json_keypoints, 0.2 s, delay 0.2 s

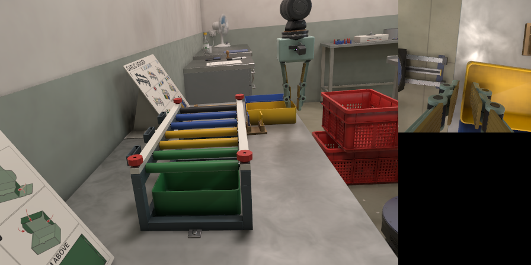R 693 129 63, 0 0 -100, 100 -2 0, 23. Base. Camera 903 1300 372, 13 -94 -32, -99 -10 -9
{"arm": {"points": [692.6, 129.4, 182.7, 671.2, 129.9, 62.7, 714.5, 129.0, 62.8]}, "base": [0.0, 0.0, 0.000]}

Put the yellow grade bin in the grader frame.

{"arm": {"points": [692.5, 129.4, 182.8, 682.6, 129.7, 62.8, 702.9, 129.2, 62.8]}, "base": [0.1, 0.0, 0.000]}
